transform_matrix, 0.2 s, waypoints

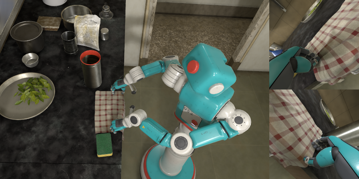R 164 -367 12, 3 -3 -100, 73 -68 4, 32, tips 10 11 82, 14 54 83, 3 52 83, -8 54 80, -18 54 72. L 302 -233 9, -6 -15 -99, -76 65 -6, 0, tips 10 -35 78, 15 -34 81, 2 -37 81, -8 -32 80, -19 -34 72. Camera 657 142 1004, -46 -38 -80, -70 71 7
right matrix: 0.685 0.728 0.028 0.164 0.729 -0.684 -0.035 -0.367 -0.006 0.044 -0.999 0.012; gripper: 0.032; thumb: 0.010 0.011 0.082; index: 0.014 0.054 0.083; middle: 0.003 0.052 0.083; ring: -0.008 0.054 0.080; little: -0.018 0.054 0.072
left matrix: -0.646 -0.761 -0.057 0.302 -0.748 0.646 -0.152 -0.233 0.152 -0.055 -0.987 0.009; gripper: 0.000; thumb: 0.010 -0.035 0.078; index: 0.015 -0.034 0.081; middle: 0.002 -0.037 0.081; ring: -0.008 -0.032 0.080; little: -0.019 -0.034 0.072

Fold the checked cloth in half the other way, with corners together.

right matrix: 0.684 0.729 0.028 0.163 0.729 -0.683 -0.034 -0.367 -0.006 0.043 -0.999 0.008; gripper: 0.034; thumb: 0.009 0.009 0.082; index: 0.013 0.053 0.083; ring: -0.008 0.053 0.080; little: -0.018 0.055 0.072
left matrix: -0.644 -0.763 -0.058 0.302 -0.749 0.645 -0.151 -0.232 0.153 -0.054 -0.987 0.008; thumb: 0.013 -0.047 0.071; index: 0.013 -0.026 0.077; middle: 0.003 -0.033 0.080; ring: -0.008 -0.034 0.080
